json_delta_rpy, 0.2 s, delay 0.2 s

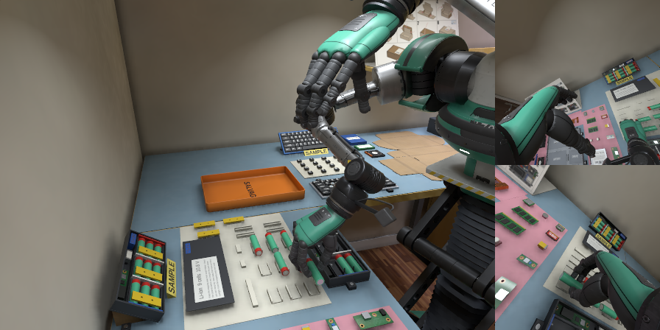R 495 -61 55, -1 -1 -100, 97 -23 -1, 14, tips 15 30 124, 23 59 125, 6 59 125, -10 40 60, -22 40 55. L 519 -9 408, 0 0 -100, -100 0 0, 96, tips 15 12 123, 21 -106 124, 4 -106 125, -13 -107 122, -28 -104 102. Base. Camera 833 347 531, -39 -82 -41, -90 44 -3

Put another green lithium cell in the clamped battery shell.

{"right": {"position": {"x": -40.8, "y": -22.4, "z": 2.3}, "rotation": {"roll": 0.4, "pitch": 7.5, "yaw": -0.2}, "grip": 0.00, "thumb": {"thumb_x": 0.2, "thumb_y": 1.3, "thumb_z": 0.3}, "index": {"index_x": -0.1, "index_y": -1.0, "index_z": 0.5}, "middle": {"middle_x": -0.1, "middle_y": -1.1, "middle_z": 0.1}, "little": {"little_x": -0.9, "little_y": 0.4, "little_z": -0.9}}}
